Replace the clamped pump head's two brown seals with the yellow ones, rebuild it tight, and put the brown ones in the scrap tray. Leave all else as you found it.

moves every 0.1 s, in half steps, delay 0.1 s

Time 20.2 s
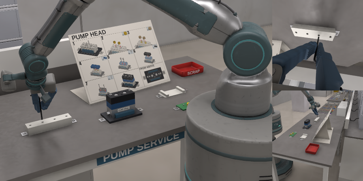C523 R412650565487588546404500472004e488526520

R504512498
hold
hold
hold
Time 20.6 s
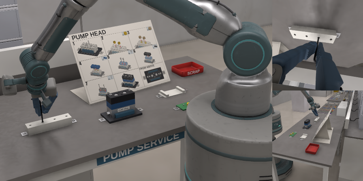C523 R412653565486587547404500472004e487528520

hold
R502506499
R502514499
R502520499
R502518499
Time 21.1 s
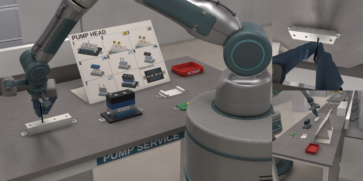C523 R412654565486587547404500472004e487529520

R504514498
R504506498500500500516
R504502498
hold
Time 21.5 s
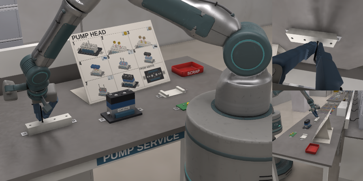C523 R412658565486587547404500472004e486532521

hold
hold
hold
R502494495500500500503
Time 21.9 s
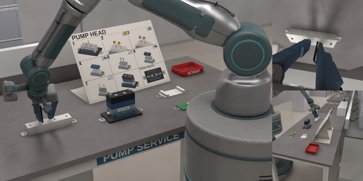C523 R412658565487587547404500472022e485532521

R502488486
R504470473
R508452462
R510438454
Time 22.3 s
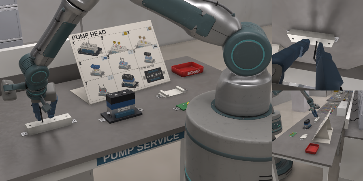C523 R412655561487587547404500472025e486530519

R513436455500498500500
R515436472497484495500
R521440493494466489507
R549450520493444481500
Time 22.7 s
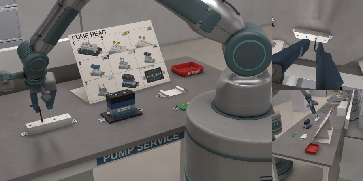C523 R414642554485588545406502465025e492520514

R576462535491430478500
R593476540491426478500
R592488538491428478500
R589496537491432478500
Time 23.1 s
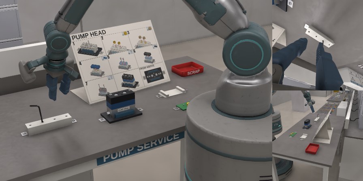C523 R429636561479593531434510426032e504507521

R586496536491434478500
R589494537491432478500
R594494537492430475500
R596494538492428475500
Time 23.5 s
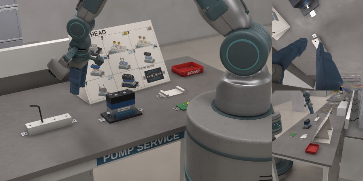C523 R446636569482597516477511403032e514501530

R600496541490424476500
R603498543489422474500
R589508537493432477500
R563518526495446482500
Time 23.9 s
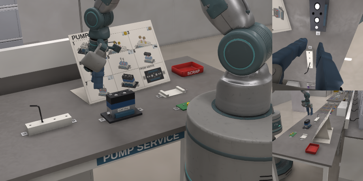C523 R466635577494600502529504405032e521499538

R535518511496468488500
hold
R504498500501498497500
hold
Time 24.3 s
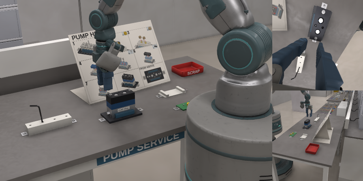C523 R472638579500600499547499412032e522501542

hold
R502512499500500500490
R502526499
R499536498
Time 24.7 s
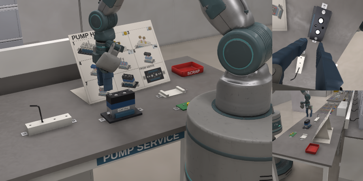C523 R472640579500600500548499412032e521501542

R499534498
R501520497
R504506498
hold
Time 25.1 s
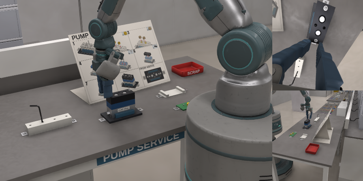C523 R471646579500600499547499412022e518505545

hold
hold
R496498509
R498498521
R526498534
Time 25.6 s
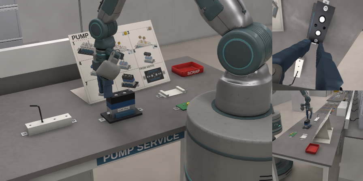C523 R471646580500600500547500412022e518505545

R560496541503498501500
R560496530
R533496503
R482498469
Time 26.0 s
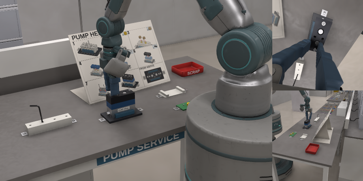C523 R479646585500600499548499412022e522504548

R441498456
R443498477
R478498509
R529496534
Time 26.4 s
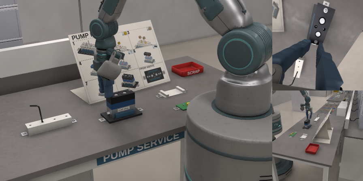C523 R471646580501600500548500412022e517505545

R564496541
R567496533
R532496501
R480498470
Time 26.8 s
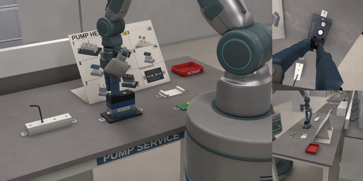C523 R479646585500600499548500412022e522504548

R442498458
R444498479
R478498509
R529496534
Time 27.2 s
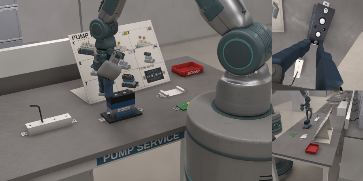C523 R471646580501600500548500412022e517505545

R564496541
R567496533
R533496503
R479498468
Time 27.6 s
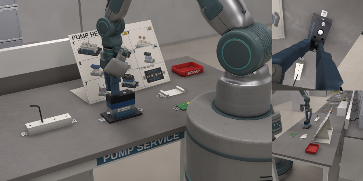C523 R479646586500600500548500412022e522504548

R442498458
R446498478
R478496509
R529496534
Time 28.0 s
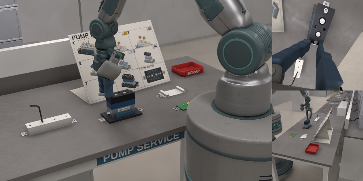C523 R471646580501600500548500412022e517505545

R562496542
R563496530
R530496501
R479498468
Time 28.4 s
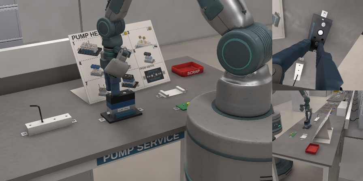C523 R479646586500600500548500412022e522504548

R442496458
R450496481
R481498512
R520498530
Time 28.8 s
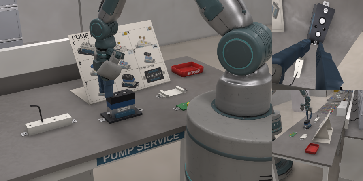C523 R471646580501600500548500412022e518505545

R536496531
R526496525
hold
hold
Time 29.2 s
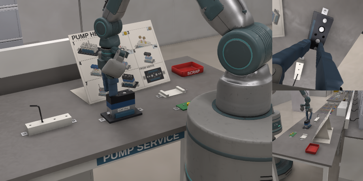C523 R476646584501600499548499412022e520505548

R497496508
hold
R502496504
R510496493
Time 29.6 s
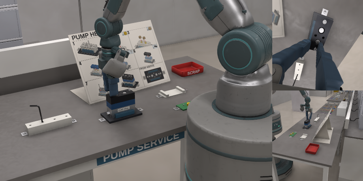C523 R476646584501600499549499413022e520505548

R525496496
R544496507
R556496521
R558496529
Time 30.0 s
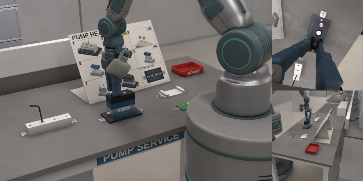C523 R480646584500600500548500412022e522503548

R542498530
R518498527
R518498531
R546496537
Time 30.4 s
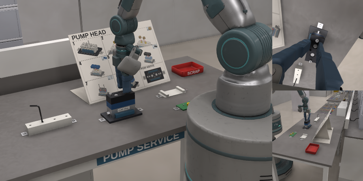C523 R488646590500600500548500412022e526503551

R560496539
R549498517
R504498487
R457498459
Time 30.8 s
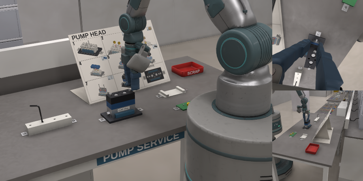C523 R497646595500600499548500412022e531502554

R438496467
R456496493
R502498521
R551498537
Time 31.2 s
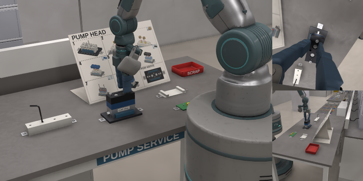C523 R488646590501600500548500412022e526503551

R565498538
R549496517
R504498487
R457498459
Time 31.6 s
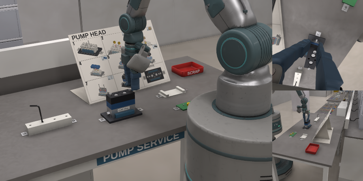C523 R497646595500600500548500412022e531502554

R438496467
R456496493
R503498523
R552498539
